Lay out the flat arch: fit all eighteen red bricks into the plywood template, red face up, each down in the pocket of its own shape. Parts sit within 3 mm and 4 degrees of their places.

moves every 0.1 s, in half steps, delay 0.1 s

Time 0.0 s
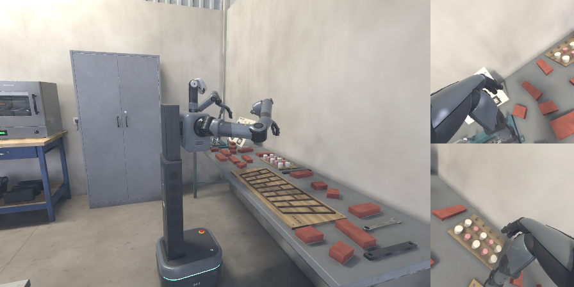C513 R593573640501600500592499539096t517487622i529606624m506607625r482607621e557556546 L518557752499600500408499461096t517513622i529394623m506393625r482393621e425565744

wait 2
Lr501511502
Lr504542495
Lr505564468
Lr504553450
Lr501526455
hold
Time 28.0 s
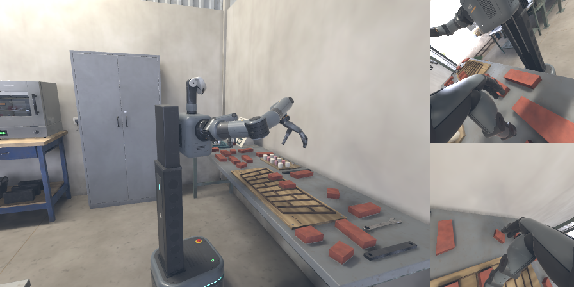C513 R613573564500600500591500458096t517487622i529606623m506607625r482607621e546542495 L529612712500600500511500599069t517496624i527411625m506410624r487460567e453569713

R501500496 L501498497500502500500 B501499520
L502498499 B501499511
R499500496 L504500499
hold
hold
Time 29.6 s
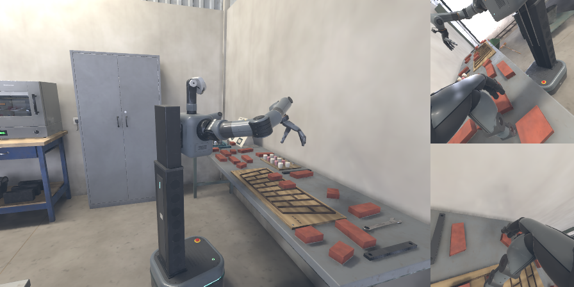C513 R614573572500600500593500463096t517487622i529606623m506607625r482607621e552541502 L501615745501600499470501595069t517496624i527411625m506410624r487460567e431564713

L482550527503490501500
L493534511
hold
L499500498500500500500
hold
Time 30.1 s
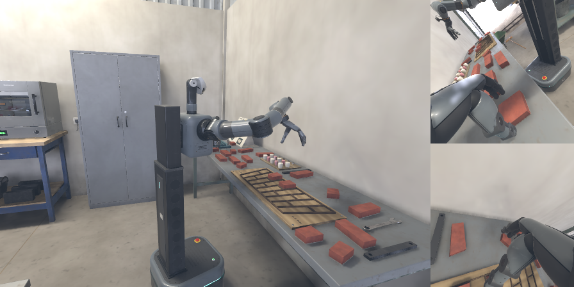C513 R614573572500600500593500463096t517487622i529606623m506607625r482607621e552541502 L496624752500600500461500592069t517496624i527411625m506410624r487460567e431567713

L499502498t500498500i500502500m500502500
L495516498500498500500t500494500i500503500m500503500r500500499
L492530494t500498500i500502500m500502500r500499500
L492534494t500494500i499506500m500507500r500500501
L497528497t500490500i499511500m500511500r500500501
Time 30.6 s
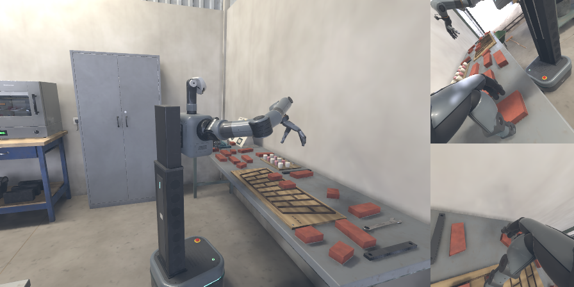C513 R614573572500600500593500463096t517487622i529606623m506607625r482607621e552541502 L495627751500600500460500592063t517492624i527413625m506413624r487460566e429568713

L499518498t500493500i500503500m500503500r500500499
Lt501486499i500505500m500505499r500500497
Lt501478497i499508499m500508498
Lm500509498r500500497
L500496500t502476496i499513499m500513498r500500497
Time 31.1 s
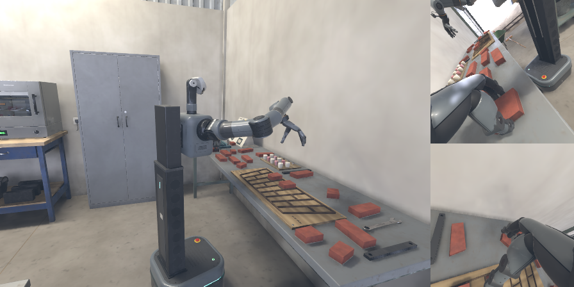C513 R614573572500600500593500463096t517487622i529606623m506607625r482607621e552541502 L495631751500600500460500592051t517486624i527419625m506418624r487460565e429570712

L500472500r500500497
L503442497r500500497
L512424479t502476495i499512498r500500497
L523422456500498500500
L538440432r500499497e477472500
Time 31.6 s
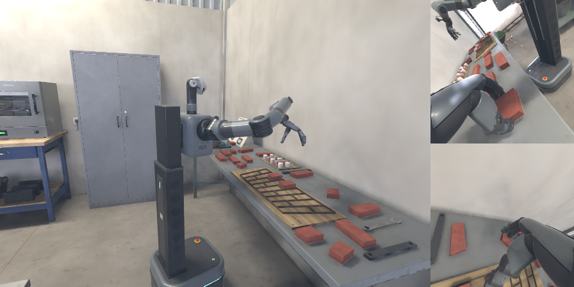C513 R614573572500600500593500463096t517487622i529606623m506607625r482607621e552541502 L496621750500600500460500592050t516486624i527420625m506419625r487459560e427566713

L551466413500498500500
L559484400
L563494394497496499500r500499499
L563498394
L562498392499498498500e518508502
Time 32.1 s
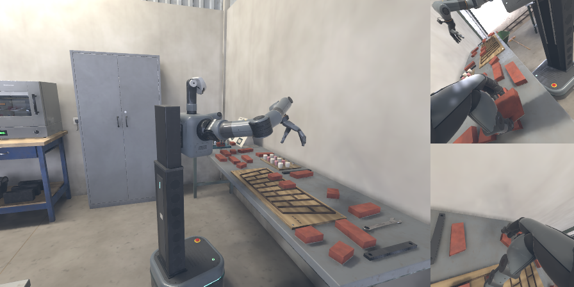C513 R614573572500600500593500463096t517487622i529606623m506607625r482607621e552541502 L510612726500600500458500591050t516486624i527420625m506419625r487458557e424563713

L564498391499498498500
L564498391499496498500
L565498393
L565498393499498498500
L563498394499496498500
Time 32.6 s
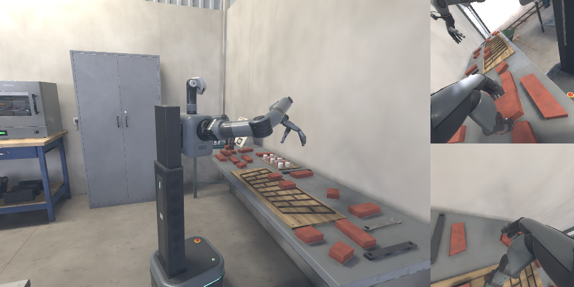C513 R614573572500600500593500463096t517487622i529606623m506607625r482607621e552542502 L527612697500600500456500590050t516486624i527420625m506419625r487458557e432568713

L564498391e566518494
L565498393499498498500
L565498393499498498500
L563498394499496498500
L565498393
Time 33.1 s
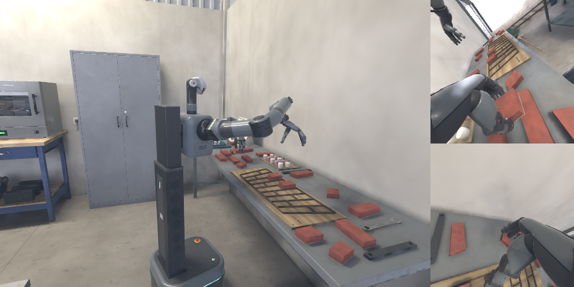C513 R614573572500600500593500463096t517487622i529606623m506607625r482607621e552541502 L545612668500600500454500589050t516486624i527420625m506419625r487458557e451574711

L565498393499498498500
L564498391499496498500
L565498393
L565498393499498498500
L564498396499496498500e583496440
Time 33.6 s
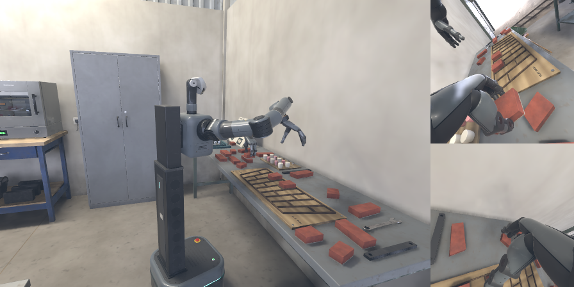C513 R614573572500600500593500463096t517487622i529606623m506607625r482607621e552541502 L562612638500600500451500587050t516486624i527420625m506419625r487458557e474577700

L564500396e579490435
L560506403t503476495r500499499e572490431
L554512412499498498500
L541522435
L528530457499498498500
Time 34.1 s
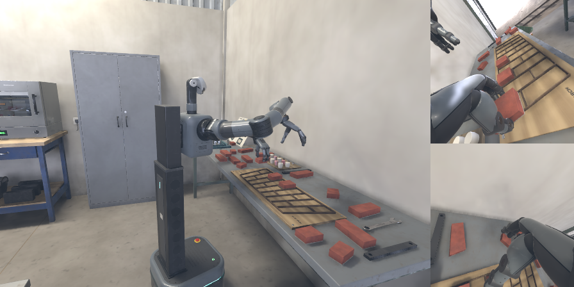C513 R614573572500600500593500463096t517487622i529606623m506607625r482607621e552541502 L579614611500600500449500586050t517486623i527420625m506419625r486457556e495576682

L514522480
hold
hold
hold
L498518505501500497500
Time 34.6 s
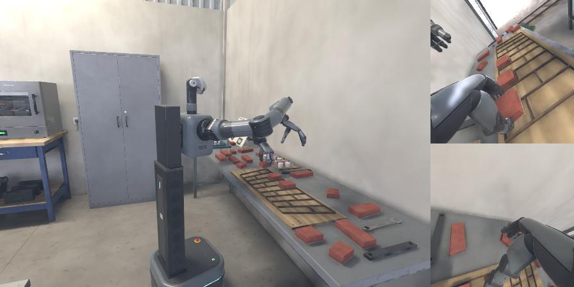C513 R614573572500600500593500463096t517487622i529606623m506607625r482607621e552541502 L582618605500600500449500586050t517486623i527420625m506419625r486457556e498577677

L494536506504502499500
L495536504502502499500
L499528503t502482497i499509499m500510498
L498522501t501494500i500503500m500503500
L500516500t500501500i500499500m500499500
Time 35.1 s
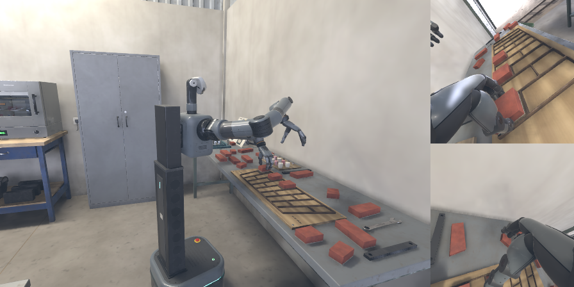C513 R614573572500600500593500463096t517487622i529606623m506607625r482607621e552541502 L582626606501600501449500586050t517486623i527419625m506419625r486457556e496580677

L500510500t500501500i500499500m500499500
Lt500501500i500498500m500498500
Lt500501500i500497500m500497500
Lt500503500i500496500m500496500
Li500498500m500498500
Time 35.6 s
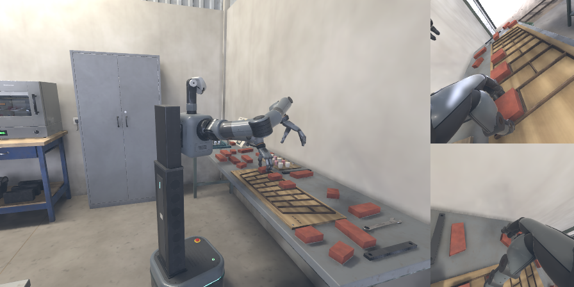C513 R614573572500600500593500463096t517487622i529606623m506607625r482607621e552541502 L582628606501600501449500586056t517489624i527416625m506416625r486457556e496581676

Lt500503500r500501501
L498486501t500503500i500499500m500499500r500501505
L498460501
L489440512500508500500r500501505
L472436531501520502500r500501505
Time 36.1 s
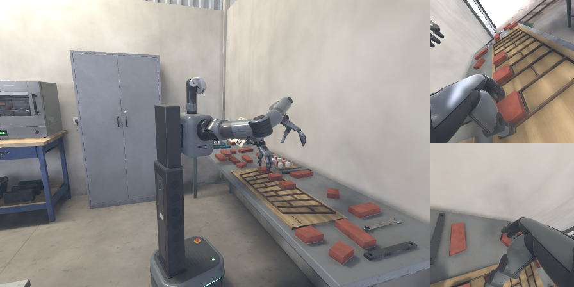C513 R614573572500600500593500463096t517487622i529606623m506607625r482607621e552541502 L581622606501600501450500587062t517493624i527414625m506414625r487458560e496580677

L452448552501534502500r500501505
L437466570501546502500r500501504
L428484581501552502500
L423494585501556502500e456492551
L420500588501558502500
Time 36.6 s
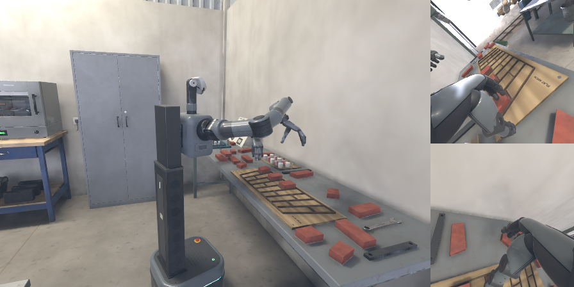C513 R614573572500600500593500463096t517487622i529606623m506607625r482607621e552541502 L566612623502600501485499599063t517493624i527414625m506414625r487460566e490576688

L420502588501558502500
L420502588501558504500
L420500588501558504500
L422500588501558504500
L422502588501558504500e458476533
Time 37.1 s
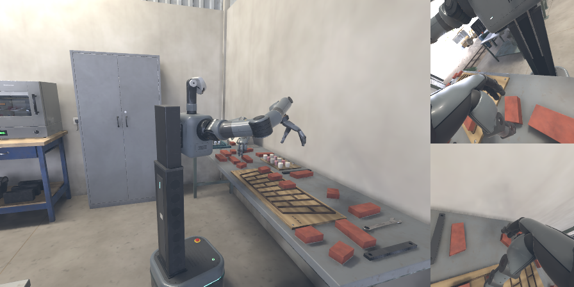C513 R614573572500600500593500463096t517487622i529606623m506607625r482607621e552541502 L545612647502600500538499593063t517493624i527414625m506414625r487460566e477575700

L420502588501558504500e457444540
L420500588501558502500e453426541
L422502586501556502500e451422536
L424506581501554504500e456428526
L431512576501550504500e458434519
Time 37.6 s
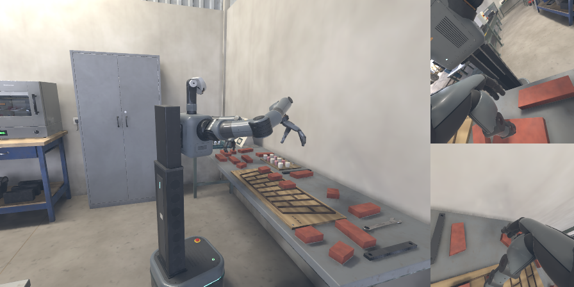C513 R614573572500600500593500463096t517487622i529606623m506607625r482607621e552542502 L524613670502600500580499560063t517493624i527414625m506414625r487460566e464561710

L438524567501544502500e462448513
L450536553501534502500e471468508
L469546534501522502500e484492503
L487538517501512502500e500500500
L496520506e502500499
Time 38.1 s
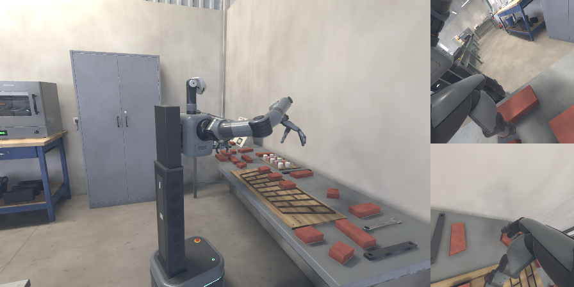C513 R614573572500600500593500463096t517487622i529606623m506607625r482607621e552542502 L511621684500600500595500533063t517493624i527414625m506414625r487460566e455550713

hold
hold
hold
hold
hold
hold
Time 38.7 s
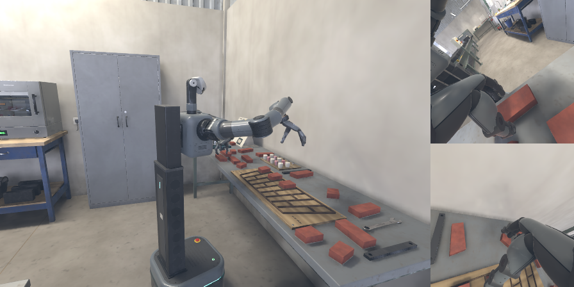C513 R614573572500600500593500463096t517487622i529606623m506607625r482607621e552541502 L511623685500600500595500532063t517493624i527414625m506414625r487460566e456550713

L502500499
hold
L500500500
hold
L497502499t500498500i500502500m500502500
L490518497500498500500t500494500i500503500m500503500
L484532497500496500500t500498500i500502500m500502500
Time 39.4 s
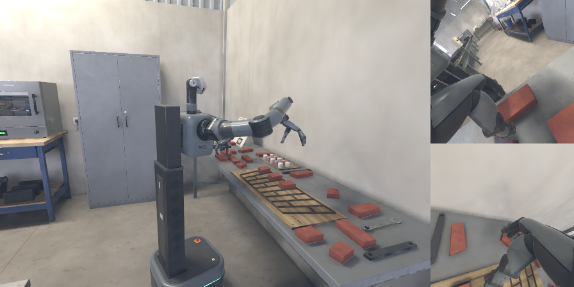C513 R614573572500600500593500463096t517487622i529606623m506607625r482607621e552541502 L511623684500600500595500532061t517493624i527415625m506414625r487460566e456550713

L487536498499496498500t500493500i499506500m500507500
L494532500t500490500i499511500m500511500
L500518500t500493500i500503500m500503500
Lt499500500i500501500m500501500
Lt500495500i500504500m500504499
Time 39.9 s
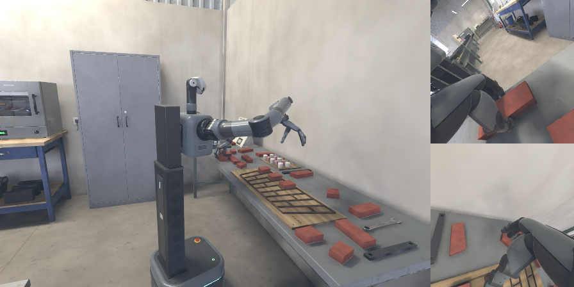C513 R614573572500600500593500463096t517487622i529606623m506607625r482607621e552541502 L509630684500600500594500534047t517484624i526421625m506421625r487460566e454553713

Lt501486498i499510499m500510498r500500497
Lt502477495i499513498m500513497
L500500500r500500497
Lt502476495i499514498m500514497r500500497
Lr500500497
hold
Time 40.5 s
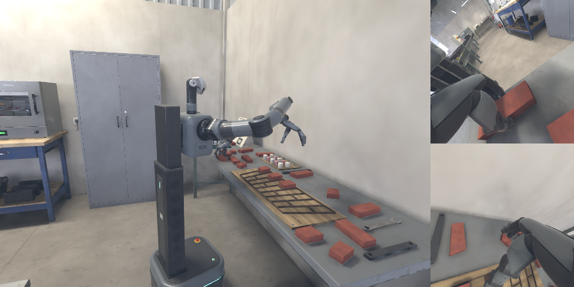C513 R614573572500600500593500463096t517487622i529606623m506607625r482607621e552541502 L509631684500600500594500534043t517483624i526423625m506423625r487459562e454554713

L500496500r500500497
L500474500
L501444497500498500500
L511426477500488500500i499512497r500499498
L522422454501476502500
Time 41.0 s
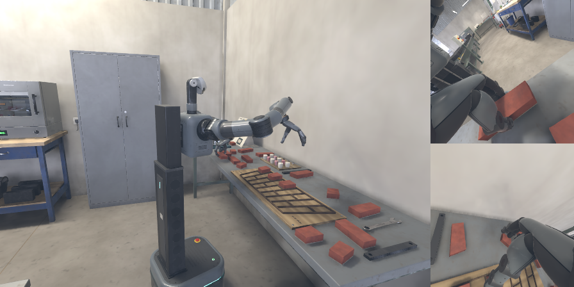C513 R614573572500600500593500463096t517487622i529606623m506607625r482607621e552541502 L509623684501600500593500536043t517483624i526424625m506423625r487459559e453551713

L536442426501462502500e529478492
L550466405500448500500i499512498r500499499e539488489
L556484392500442500500e544500487
L557492390498440501500e548510486
L558496385497438499500e547510484
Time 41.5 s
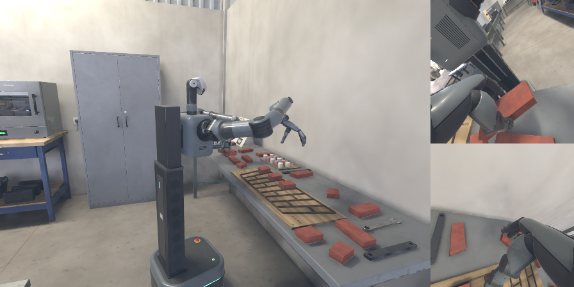C513 R614573572500600500593500463096t517487622i529606623m506607625r482607621e552542502 L521612660500600501570499571043t517483624i526424625m506423625r487458557e462547711

L556500386497438499500e543508483
L558498385497436499500e544504481
L560498384499436498500e547494476
L559500387499438498500e546494474
L558496385497438497500e550486468
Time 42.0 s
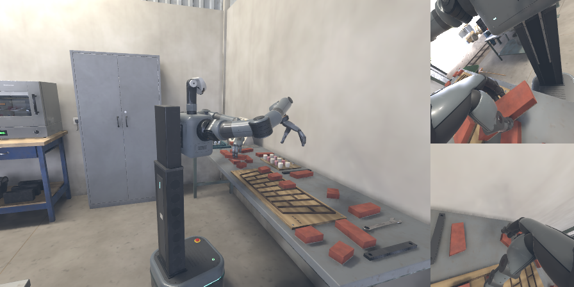C513 R614573572500600500593500463096t517487622i529606623m506607625r482607621e552542502 L537613630499600501519499598043t517483624i526424625m506423625r486458557e475548705

L558496385497438497500e554470460
L557500388499438498500
L554504393499442498500
L549510403499448496500
L537520424499458496500
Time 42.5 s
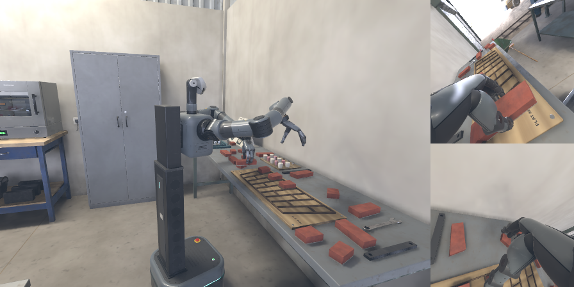C513 R614573572500600500593500463096t517487622i529606623m506607625r482607621e552541502 L552614600498600501464498593043t517483624i526424625m506423625r486458557e491541692

L525528449497472497500
L512522475497486497500
hold
L500498500
L499498498499500498500
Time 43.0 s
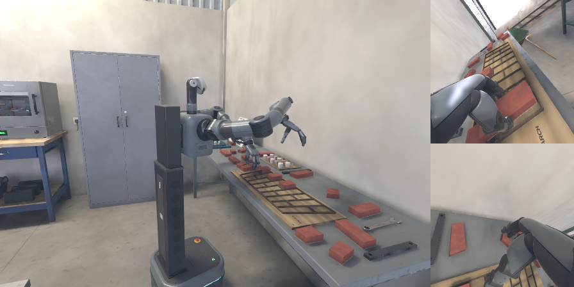C513 R614573572500600500593500463096t517487622i529606623m506607625r482607621e552541502 L557619591499600500448500586043t517483624i526424625m506423625r486458557e499541683

hold
L500498500
L501500502
L501514502501500497500
L502530499505500496500
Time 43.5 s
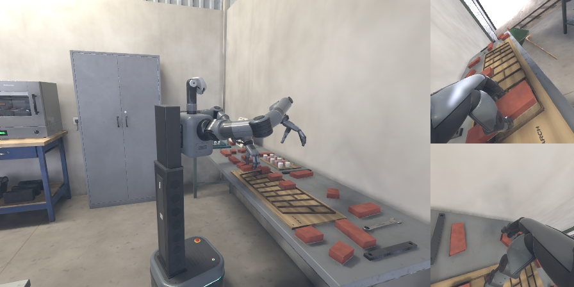C513 R614573572500600500593500463096t517487622i529606623m506607625r482607621e552541502 L557619591500600500448500586043t517483624i526424625m506423625r486458557e498542684

L502530499
L500524500t501480496i499510498m500510497
L498522501t500492499i500504500m500504499
L498518501t500501500i500499500m500499500
L500508500t500501500m500499500
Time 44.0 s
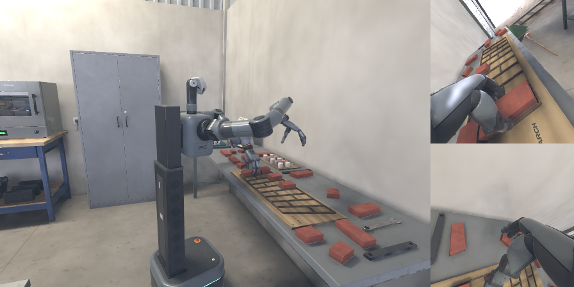C513 R614573572500600500593500463096t517487622i529606623m506607625r482607621e552541502 L558627591501600502448499586044t517484624i526423625m506423625r486458557e500547682

Lt500501500i500498500m500498500
Lt500502500i500498500m500498500
Lt500504500i500496500m500496500
Li500497500
L498498501r500501502
L498474501t500503500i500496500m500497500r500501505e499474498
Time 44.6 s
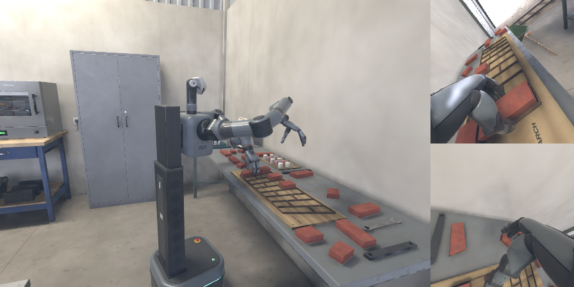C513 R614573572500600500593500463096t517487622i529606623m506607625r482607621e552541502 L558628591502600502448499586053t516489624i527419625m506418625r486458557e500548682

L500446506498498501500t500502500i500497500r500501505
L503434533498488501500t500504500i500495500m500495500r500501506
L503438564498474501500r500501505
L503458594498462501500r500501504
L505478613501456502500
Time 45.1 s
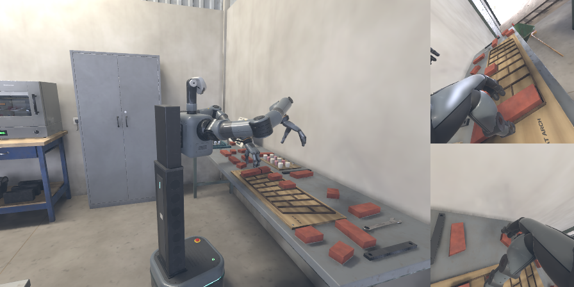C513 R614573571500600500593500463096t517487622i529606623m506607625r482607621e552541502 L558615598501600501440500580062t516493624i527414625m506413625r487460564e495539688

L506492623501452502500r500500501
L507498625500450500500e430500554
L507502625500448500500
L507500625500450500500
L507500625500450500500
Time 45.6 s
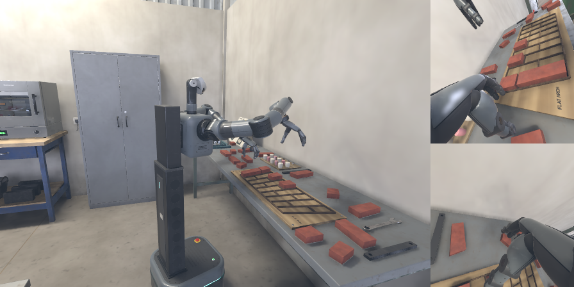C513 R614573572500600500593500463096t517487622i529606623m506607625r482607621e552541502 L560612630501600500411501545064t516494624i527413625m506413625r487460566e476539704

L507500625500450500500
L508502622500450500500e453500518
L507506618501452502500
L507514607501456502500
L506528593500462500500
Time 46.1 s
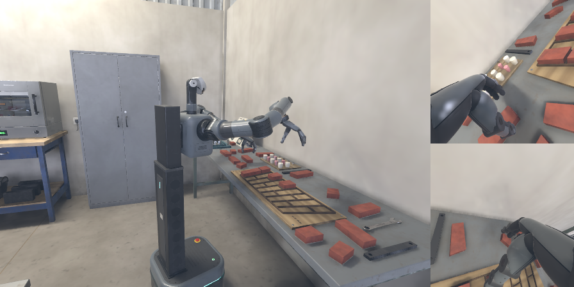C513 R614573572500600500593500463096t517487622i529606623m506607625r482607621e552542502 L561613664500600500400500500064t516494624i527413625m506413625r487460566e461541710

L504540566500474500500
L501548540500484500500
L501534516
L501514502502498499500
L499500498
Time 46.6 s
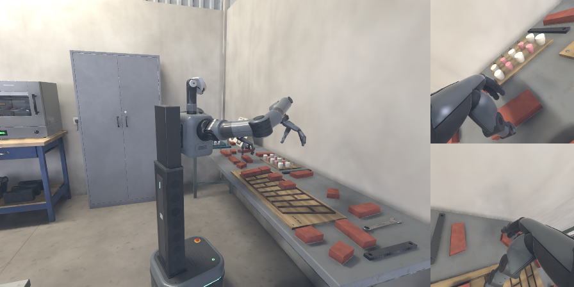C513 R614573572500600500593500463096t517487622i529606623m506607625r482607621e552542502 L562623680500600499402500478064t516494624i527413625m506413625r487460566e459547712

hold
hold
hold
L497518499e506502498
L495534498t501495500i500502500m500503499
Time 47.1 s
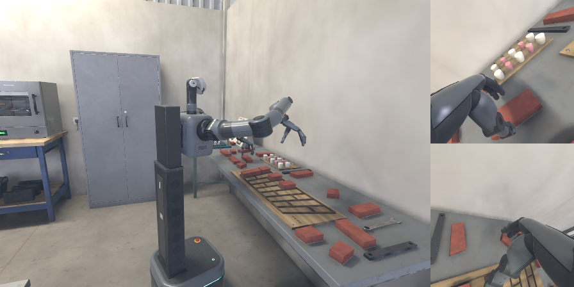C513 R614573572500600500593500463096t517487622i529606623m506607625r482607621e552542502 L562623680500600500402500478064t516494624i527413625m506413625r487460566e459547712

L497538499t500499500m500502500
L498532501t500494500i499507500m500507500
L500518500t500490500i499511500m500512500
Lt500495500i500502500m500503500
Lt501486498i500505499m500506498r500500498
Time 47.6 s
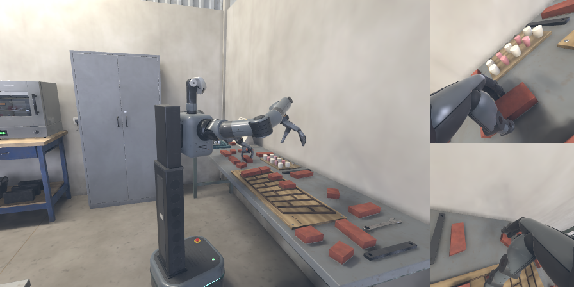C513 R614573572500600500593500463096t517487622i529606623m506607625r482607621e552541502 L562631680500600500402500478048t517486624i526421625m506421625r487460566e460551712

L497500499t502479496i499508498m500508497r500500497
L498496501t502479496m500510497
L500470500t502478495i499513498m500514497r500500497
L502440495500502500500r500500497
L508422474499508498500t502478495
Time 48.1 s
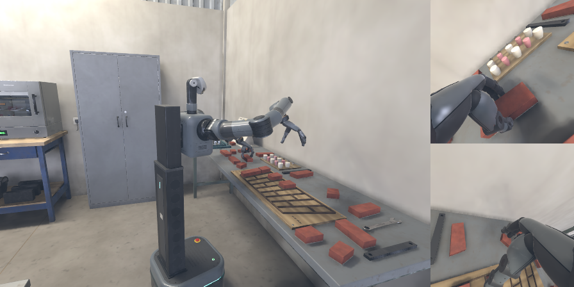C513 R614573572500600500593500463096t517487622i529606623m506607625r482607621e552541502 L562627680500600500402500478045t517483623i526422624m506421624r487460563e460550712

L515420451500516500500r500500497
L525440419500528500500e540466482
L535464397500536500500e557478476
L537486386500538500500t502477495r500499498e568492470
L540492383500540500500e574498464
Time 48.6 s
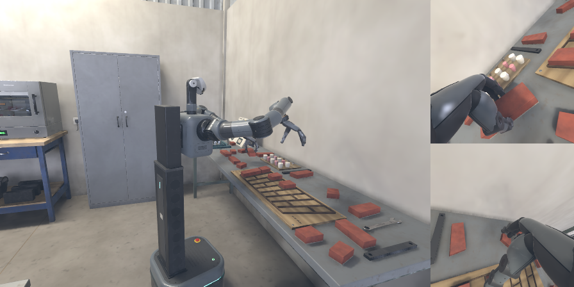C513 R614573572500600500593500463096t517487622i529606623m506607625r482607621e552542502 L568613660500600500400500501045t517484623i526422624m506422624r487460559e466541709

L539496379500542500500e578504456
L539496379499542498500r500499499e574500451
L538498381499542498500e574498443
L538496383499540498500e573498435
L535496393499536498500
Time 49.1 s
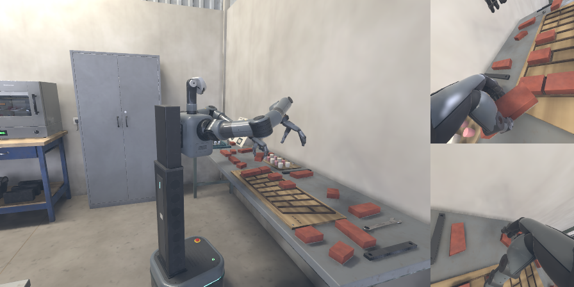C513 R614573572500600500593500463096t517487622i529606623m506607625r482607621e552541502 L579613628500600500408500539045t517484623i526422624m506422624r487458557e487541696

L530496407499532498500
L523496431499524498500
L514496455499516498500
L506496481
hold
